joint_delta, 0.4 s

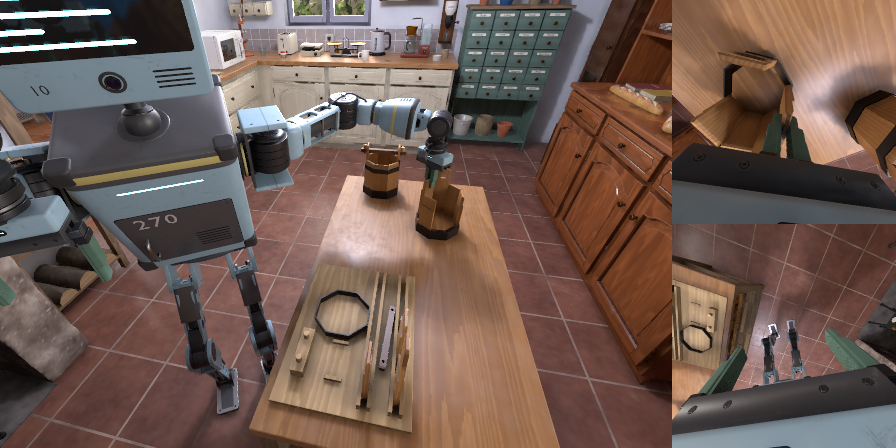R joints 127 27 -67 103 -70 115 -98, 417 -115 1184, 0 0 -100, 0 -100 0, 110. L joints 110 130 -91 81 93 -86 -124, 47 777 955, 0 1 -100, -97 -25 -1, 8. Torso joints 435. Base. Camera 836 159 1510, -75 26 -61, 34 94 -2

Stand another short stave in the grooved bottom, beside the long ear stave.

R502496499497500501501500 L506494479494500512498492 B500500500
